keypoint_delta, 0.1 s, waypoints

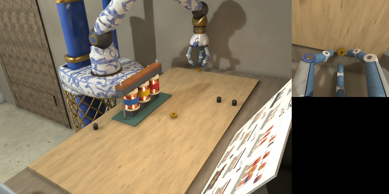R 230 438 1182, 0 100 0, -62 0 78, 42, tips 0 -29 146, 25 15 146, -25 15 146. Base. Camera 498, -4 46 89, 100 9 0

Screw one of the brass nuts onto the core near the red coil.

R498535502503499496497499504t500500500i500500500m500500500 B500500500
